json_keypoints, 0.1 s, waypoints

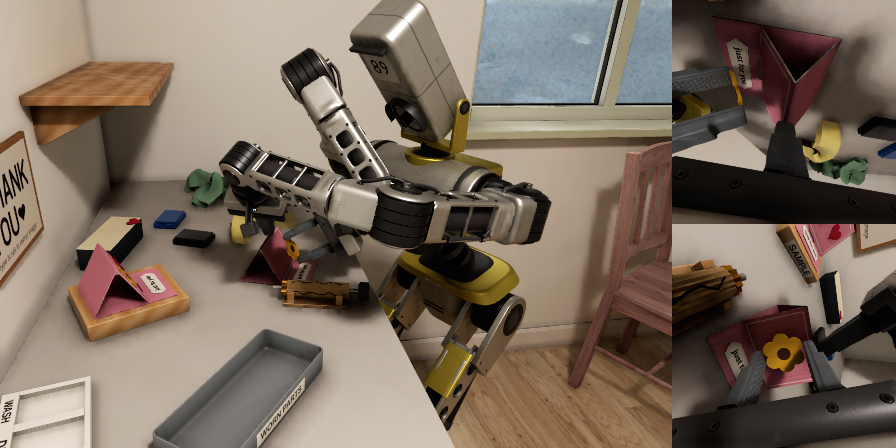R 316 -93 72, 54 -66 -52, 32 -41 85, 45. L 340 -156 95, -47 -33 -82, 57 -83 1, 0. Base. Camera 880 633 523, -62 -67 -40, -75 67 4
{"right": {"points": [251.1, -13.9, 134.3, 305.4, -79.9, 44.0, 326.6, -106.5, 99.9]}, "left": {"points": [395.7, -116.7, 193.2, 345.5, -164.5, 94.8, 334.2, -148.0, 94.5]}, "base": [0.0, 0.0, 0.000]}

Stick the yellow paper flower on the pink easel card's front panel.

{"right": {"points": [259.9, -21.8, 118.0, 316.1, -89.9, 31.2, 335.3, -113.8, 83.5]}, "left": {"points": [395.5, -116.2, 189.1, 345.4, -163.9, 90.5, 334.1, -147.4, 90.3]}}
